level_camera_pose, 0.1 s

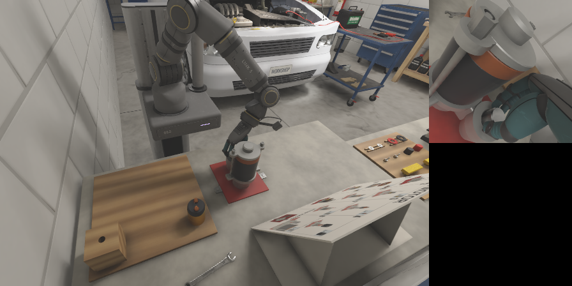R 88 480 481, -1 100 1, -83 0 -56, 20, tips 13 22 105, 18 54 105, 4 56 106. Base. Camera 1379, 3 67 74, 100 -4 0
R522620370499600501417500444020t500500500i500500500m500500500 B500500500

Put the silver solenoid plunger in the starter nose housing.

R522615370499600501418500442023t500499500i500503500m500502500
